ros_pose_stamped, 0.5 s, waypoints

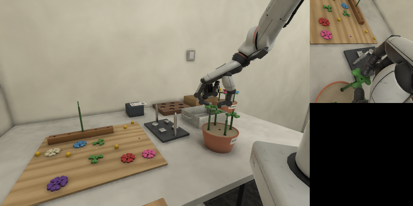R 287 -317 183, -1 0 -100, 100 0 -1, 15, tips 24 41 155, 25 91 156, 9 64 89, -15 61 79, -31 59 72. Base. Camera 290 298 365, 37 -89 -27, -92 -38 -1
pose: {position: {x: 0.2869, y: -0.3168, z: 0.1829}, orientation: {x: -0.708, y: -0.706, z: 0.002, w: 0.003}}
gripper: {position: 0.0153}
thumb: {thumb_x: 0.0241, thumb_y: 0.0411, thumb_z: 0.1548}
index: {index_x: 0.0248, index_y: 0.0913, index_z: 0.1560}
middle: {middle_x: 0.0091, middle_y: 0.0641, middle_z: 0.0887}
ring: {ring_x: -0.0147, ring_y: 0.0611, ring_z: 0.0794}
little: {little_x: -0.0313, little_y: 0.0594, little_z: 0.0722}
base: {forward: 0.0000, left: 0.0000, turn_left: 0.000}

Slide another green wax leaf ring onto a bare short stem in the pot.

pose: {position: {x: 0.2869, y: -0.3168, z: 0.1687}, orientation: {x: -0.708, y: -0.706, z: 0.002, w: 0.002}}
gripper: {position: 0.0000}
thumb: {thumb_x: 0.0244, thumb_y: 0.0470, thumb_z: 0.1518}
index: {index_x: 0.0254, index_y: 0.0873, index_z: 0.1541}
middle: {middle_x: 0.0091, middle_y: 0.0644, middle_z: 0.0895}
ring: {ring_x: -0.0150, ring_y: 0.0616, ring_z: 0.0790}
little: {little_x: -0.0304, little_y: 0.0587, little_z: 0.0730}
base: {forward: -0.0002, left: 0.0001, turn_left: 0.000}
